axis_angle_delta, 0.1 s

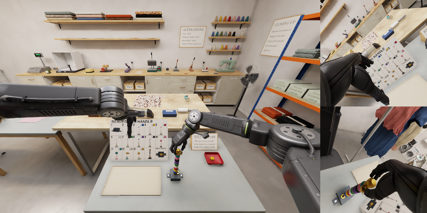R 509 -108 252, 0 -1 -100, -39 92 -1, 32, tips 13 17 105, 20 61 106, 5 62 106, -8 34 55, -18 33 50. L 502 112 424, 0 0 -100, -100 0 0, 81, tips 13 10 103, 18 -89 104, 3 -90 105, -11 -90 102, -24 -88 86. Base. Camera 145 -3 738, 86 -2 -51, -2 -100 0

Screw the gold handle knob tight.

right position: -0.1 0.2 0.1; rotation: 0.01 0.03 1.00 22.4; gripper: 3.2; thumb: 0.0 0.0 0.0; middle: 0.0 -0.1 0.0; little: 0.0 0.0 -0.1
left position: 0.0 0.1 0.0; rotation: -0.81 0.20 0.54 0.1
base: 0.0 0.0 0.0
